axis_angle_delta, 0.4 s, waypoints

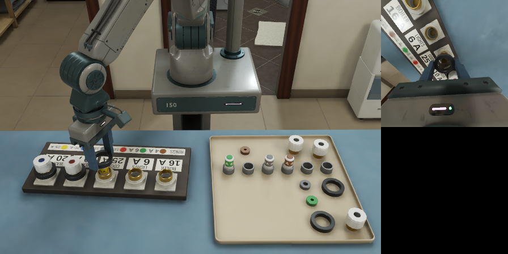R 512 -216 101, 1 -1 -100, 89 -45 1, 50. Base. Camera 1145 -11 710, -77 0 -64, 1 100 -1

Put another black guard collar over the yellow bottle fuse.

position: -0.4 0.2 -2.8; rotation: -0.50 -0.87 0.01 6.6; gripper: 4.0
base: 0.0 0.0 0.0
